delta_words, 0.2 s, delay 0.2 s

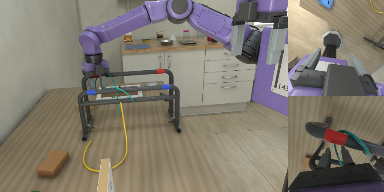R -200 315 834, 0 100 0, 84 0 54, 34. L 251 117 510, 0 100 0, -39 0 92, 94. Base. Camera 487, -2 38 92, 100 4 0

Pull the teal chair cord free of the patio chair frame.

R down 3 tipaway 0 close 34 L right 1 B500500500
